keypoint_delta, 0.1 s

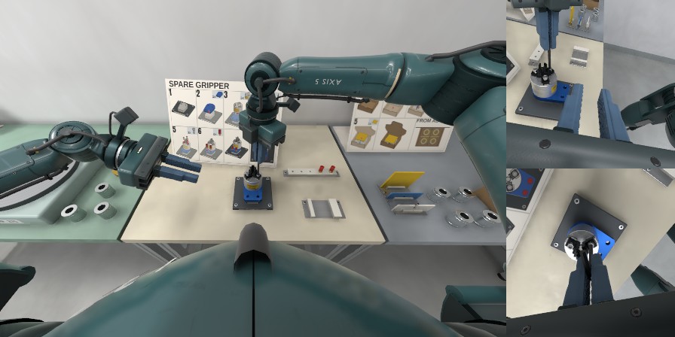R 18 323 332, -1 100 -1, 67 0 -74, 4. L -131 283 243, 92 39 -2, -2 0 -100, 20. Base. Head 0 48. Camera 1346, 0 74 67, 100 0 0

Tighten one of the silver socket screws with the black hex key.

R500501498513500503489500500 L500500501 B500500500 E500500
